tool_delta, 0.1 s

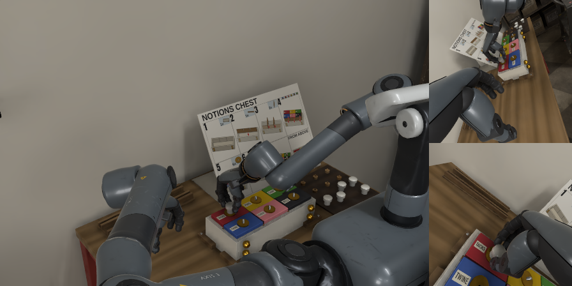R 41 819 1079, 0 100 0, -61 1 79, 21, tips 16 26 124, 25 64 125, 6 65 124, -14 43 56. L -112 727 845, 0 100 1, -43 0 -90, 66, tips 17 -6 124, 27 -88 125, 6 -88 125, -13 -40 67. Base. Camera 936, 0 50 87, 100 0 0

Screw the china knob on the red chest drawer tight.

R500501502499500554485t501506499i500496499m500498499r500500500 L500500500500500500501t500500500i501499500r500500500 B500500500
